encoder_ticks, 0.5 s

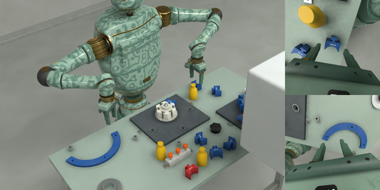R joints 115 90 -110 127 124 -108 50, 335 -404 149, 0 -1 -100, 38 -92 0, 48. L joints 87 58 -102 132 101 -94 3, 336 221 54, -1 -1 -100, -98 20 1, 75. Torso joints 350. Base. Camera 1457 -1113 1244, -62 51 -59, 68 73 -8
3354,3073,799,3496,3456,814,2612,48,3035,2707,889,3553,3201,982,2083,75,350,0,0,2048

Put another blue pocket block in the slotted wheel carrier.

3353,3073,799,3496,3456,814,2612,48,3022,2708,886,3547,3182,990,2078,75,350,0,0,2048
